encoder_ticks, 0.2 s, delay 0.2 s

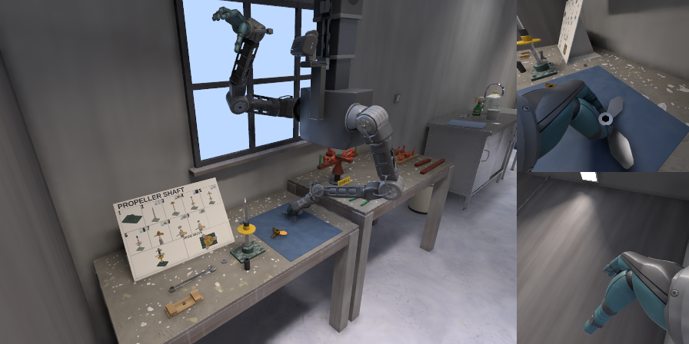R joints 97 12 -34 92 35 -76 37, 566 4 936, 70 42 -58, 56 18 81, 96, tips 15 -12 123, 21 106 124, 4 106 125, -13 107 122. L joints -17 21 -67 103 -35 -37 80, 137 -115 27, -13 -47 -87, -96 28 0, 13, tips 15 -27 124, 16 -65 125, 6 -44 71, -10 -40 63. Torso joints 488. Base. Camera 1126 895 851, -55 -74 -37, -79 61 -3
3152,2179,1666,3093,2443,1185,2471,96,15,-12,123,21,106,124,4,106,125,-13,107,122,1851,2284,1282,3218,1652,1631,2957,13,15,-27,124,16,-65,125,6,-44,71,-10,-40,63,488,0,0,2048

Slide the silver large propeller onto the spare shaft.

3151,2179,1666,3094,2443,1185,2471,96,15,-12,123,21,106,124,4,106,125,-13,107,122,1890,2323,1272,3336,1741,1543,2905,0,16,-42,121,17,-50,121,7,-44,67,-10,-40,59,489,0,0,2048
